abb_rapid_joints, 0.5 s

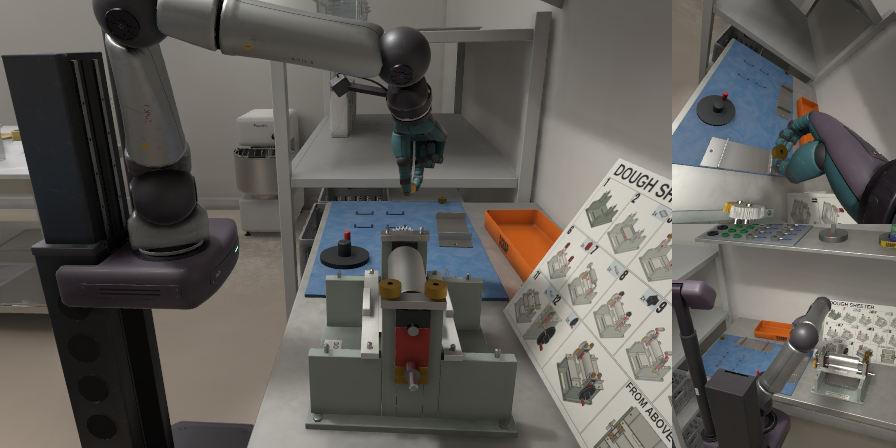R joints 66 32 69 90 7 67 -78, 498 -21 211, 1 0 -100, 30 95 0, 16, tips 15 32 124, 24 64 125, 6 62 125, -10 43 56, -22 42 51. Torso joints 575. Base. Camera 450 -843 439, -9 94 -34, 100 8 -2
MoveAbsJ [66.3,31.9,69.0,90.4,6.6,66.7,-78.2], vmax, fine, tool0;
g_MoveTo 16.0;
Set_thumb [14.6,31.7,124.4];
Set_index [23.8,63.7,125.2];
Set_middle [6.3,61.8,124.7];
Set_ring [-10.0,43.2,55.7];
Set_little [-21.7,41.7,51.0];
Set_torso [574.7];
Set_base [0.0,0.0,0.0];

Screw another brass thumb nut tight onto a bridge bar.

MoveAbsJ [73.2,38.2,68.9,80.7,1.9,85.8,-93.1], vmax, fine, tool0;
g_MoveTo 1.5;
Set_thumb [16.6,44.7,120.8];
Set_index [22.7,55.6,122.9];
Set_middle [6.1,58.0,123.1];
Set_ring [-10.0,42.8,55.7];
Set_little [-21.0,40.8,51.8];
Set_base [0.0,-0.1,0.0];
